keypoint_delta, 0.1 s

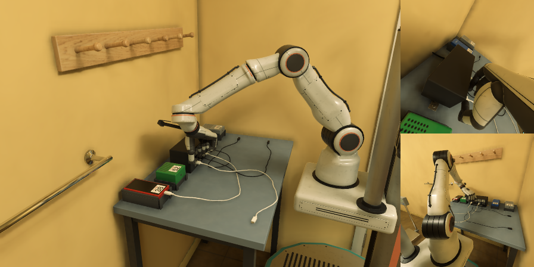R -20 567 1152, 2 100 3, 45 -3 89, 16, tips 24 39 155, 25 92 157, 9 61 100, -14 58 86, -31 57 78. Base. Camera 620, -1 36 93, 100 2 0

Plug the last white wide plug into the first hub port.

R528490491501499499493500493t500502500i500500500m500501504r500498504l501499506 B500500500
